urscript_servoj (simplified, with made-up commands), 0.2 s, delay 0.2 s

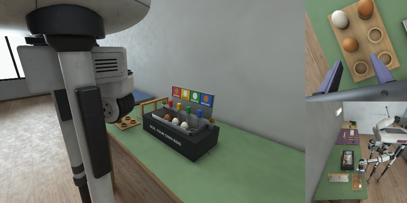R joints -118 109 101 126 101 69 -91, 468 399 894, 6 32 -94, 98 -19 0, 55. Torso joints 630. Base. Camera 46 -418 1275, 62 71 -33, 76 -66 -1
servoj([-2.0510, 1.9056, 1.7667, 2.1949, 1.7597, 1.2090, -1.5807])
rq_move(129)
set_torso([0.630])
set_base([0.000, 0.000, 0.0000])

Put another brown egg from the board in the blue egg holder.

servoj([-2.0204, 1.8160, 1.8856, 2.0986, 1.8901, 1.1634, -1.5974])
set_torso([0.629])
set_base([0.000, 0.000, 0.0001])
